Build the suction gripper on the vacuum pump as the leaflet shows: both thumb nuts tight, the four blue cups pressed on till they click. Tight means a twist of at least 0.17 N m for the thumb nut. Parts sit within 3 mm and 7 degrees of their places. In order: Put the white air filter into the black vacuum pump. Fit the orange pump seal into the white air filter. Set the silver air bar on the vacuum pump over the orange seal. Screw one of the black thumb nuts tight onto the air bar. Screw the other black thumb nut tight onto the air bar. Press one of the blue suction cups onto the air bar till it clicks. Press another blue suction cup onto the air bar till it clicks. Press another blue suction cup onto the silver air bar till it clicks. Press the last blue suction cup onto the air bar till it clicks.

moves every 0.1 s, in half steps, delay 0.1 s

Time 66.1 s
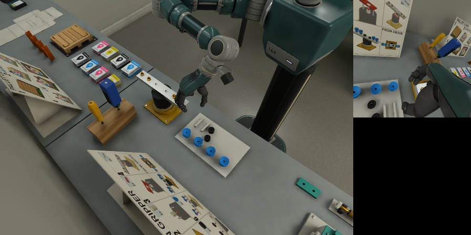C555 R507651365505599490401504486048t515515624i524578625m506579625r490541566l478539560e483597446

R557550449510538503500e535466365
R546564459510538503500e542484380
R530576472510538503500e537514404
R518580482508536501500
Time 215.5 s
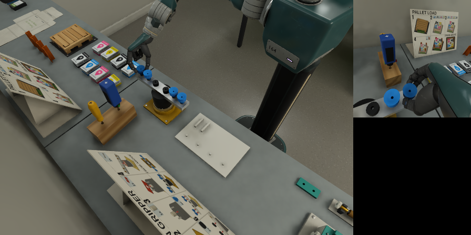C555 R454650416504588453401499489028t516524624i525567626m506567626r490543556l478542551e516605515

R504480499t500494500i500507500m500507500r500499502l500499502
R504468499500502500500t499490500i499511500m500512500r500499504l500499503
R508454499500512500500t499492500m500510500l501498506
R512444502500526498500t499496500m500505500r500499507l501499504
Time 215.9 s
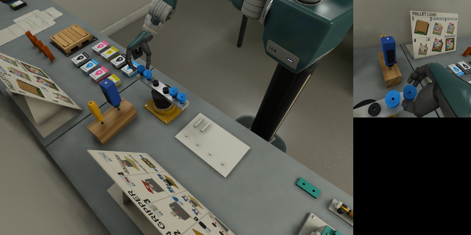C555 R454647416504588453401499489041t516518624i525574626m506574626r490542558l478541552e516605514

R518440502500534498500r500499505
R522442503500536498500r500499504l500500502
R526442503502538498500r500500502
R526444503502536498500r500500502l500500502
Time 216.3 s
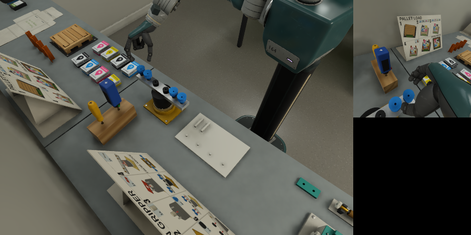C555 R456635416495588453401500510050t515514624i524579625m506580626r490541564l478540557e514603513

R520454503502530500500
R514468502502522500500
R510482501l501500501
hold
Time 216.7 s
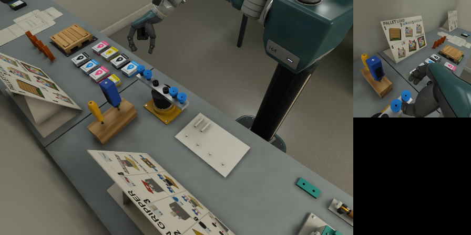C555 R459626417485588456405500531050t515514624i524579625m506580626r490541566l478540559e510601510

R504498501500500500500
Rl500499500
hold
hold
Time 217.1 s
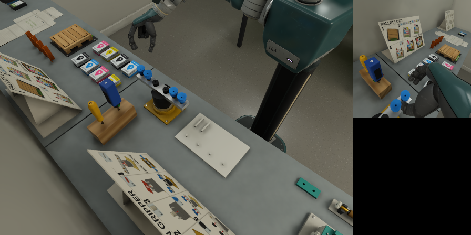C555 R460625417485589456406500533050t515514624i524579625m506580626r490541566l479539559e510600509

hold
hold
hold
hold
